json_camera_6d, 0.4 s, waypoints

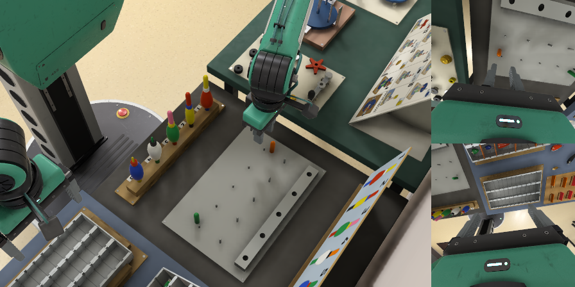R -262 124 791, 1 52 85, -61 68 -41, 110. L 107 -25 1142, 1 52 85, -61 68 -41, 30. Base. Camera 1797, -2 -53 -85
{"right": {"position": [-0.262, 0.124, 0.791], "rotation": [0.792, 0.514, -0.330, -0.611, 0.679, -0.408], "gripper": 0.110}, "left": {"position": [0.107, -0.025, 1.142], "rotation": [0.791, 0.518, -0.326, -0.612, 0.679, -0.407], "gripper": 0.030}, "base": [0.000, 0.000, 0.000]}

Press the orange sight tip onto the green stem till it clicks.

{"right": {"position": [-0.262, 0.124, 0.791], "rotation": [0.792, 0.514, -0.331, -0.611, 0.678, -0.409], "gripper": 0.110}, "left": {"position": [0.132, -0.016, 1.154], "rotation": [0.791, 0.515, -0.330, -0.611, 0.679, -0.406], "gripper": 0.030}, "base": [0.000, 0.000, 0.000]}
